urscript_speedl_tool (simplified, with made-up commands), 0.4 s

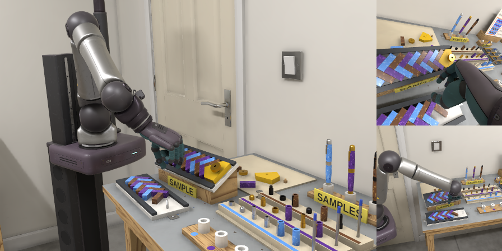R -62 337 1031, 4 97 23, 99 0 -16, 13, tips 15 27 124, 15 67 126, 6 43 74, -10 40 66, -21 39 59. Base. Camera 1295, -1 22 98, 100 4 0

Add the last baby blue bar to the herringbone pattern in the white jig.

speedl(in_tool([0.172, 0.104, -0.047, 0.10, -0.20, -0.63]), a=5)
rq_move(219)
set_thumb([0.000, 0.000, 0.000])
set_index([0.000, 0.000, 0.000])
set_middle([0.000, 0.000, 0.000])
set_ring([0.000, 0.000, 0.000])
set_little([0.000, 0.000, 0.000])
set_base([0.000, 0.000, 0.000])
